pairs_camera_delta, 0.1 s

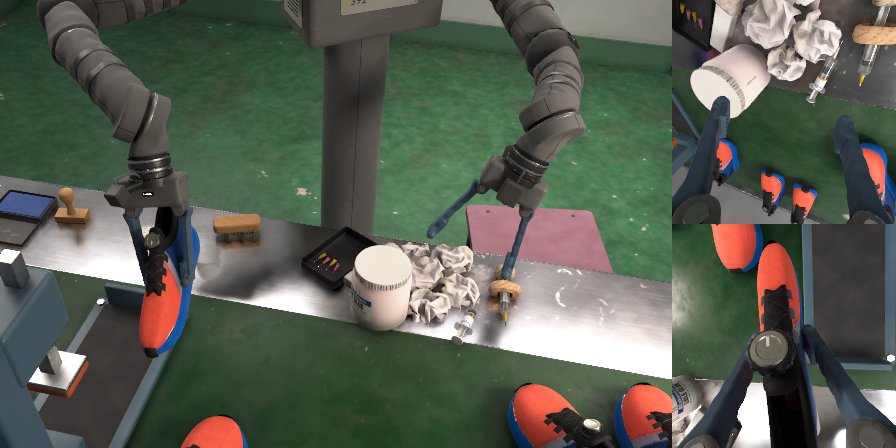R -262 82 1093, 9 95 28, -99 5 16, 42. L 224 45 1164, -41 79 44, 87 49 -6, 124. Camera 956, 3 -75 -66

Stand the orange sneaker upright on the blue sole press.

R: position x=-47 y=+27 z=+2 rotation rx=-0.5 ry=-0.9 rz=+9.3 grip=-8 | L: position x=+11 y=+25 z=+18 rotation rx=-5.4 ry=+6.4 rz=-3.7 grip=-40
